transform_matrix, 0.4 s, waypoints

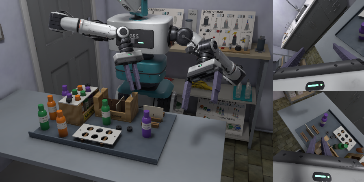R 365 75 1003, 43 36 -83, 69 -72 4, 22. L 526 374 1054, 82 0 -57, -37 -76 -53, 128. Base. Camera 1412 439 1541, -85 -29 -45, -31 95 -2
right matrix: 0.577 0.695 0.429 0.365 0.593 -0.718 0.364 0.075 0.561 0.044 -0.827 1.003; gripper: 0.022
left matrix: 0.438 -0.370 0.819 0.526 -0.644 -0.765 -0.001 0.374 0.627 -0.528 -0.573 1.054; gripper: 0.128
base: 0.000 0.000 0.000

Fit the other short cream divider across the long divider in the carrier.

right matrix: 0.284 0.939 0.191 0.374 0.817 -0.342 0.464 0.120 0.501 0.024 -0.865 0.999
left matrix: 0.438 -0.370 0.819 0.526 -0.644 -0.765 -0.001 0.374 0.627 -0.528 -0.574 1.054
